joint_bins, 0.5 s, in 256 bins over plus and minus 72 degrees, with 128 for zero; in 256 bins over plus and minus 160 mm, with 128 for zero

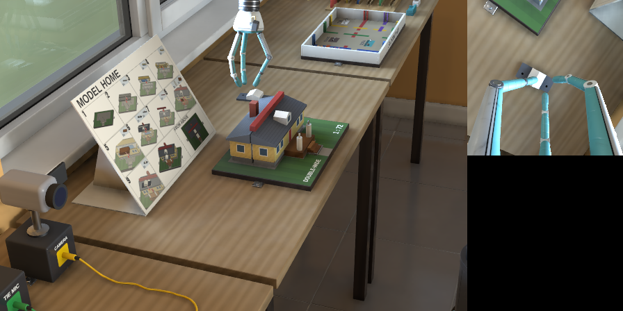R joints -9 55 29 65 66 -88 5, 293 -763 851, 16 19 -97, 75 -66 -1, 38, tips 0 -25 199, 22 13 200, -22 13 199. Torso joints 499. Base. Camera 1108 1122 1750, -33 -81 -48, -92 40 -4

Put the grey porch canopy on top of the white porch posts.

128 128 128 128 128 128 128 55 128 128 128 128 128 128 128 128 128 128 128 128 128
